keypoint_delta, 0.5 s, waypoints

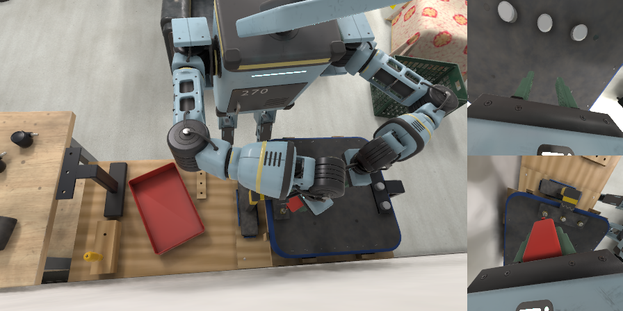R 233 695 170, 1 100 0, -54 0 84, 42. L 430 798 275, -1 100 -1, -6 1 100, 44. Base. Camera 1836, 7 91 40, 100 -7 0

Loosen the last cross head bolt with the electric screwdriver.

R500508499495501509506501492 L500500499500501500500501500 B500500500
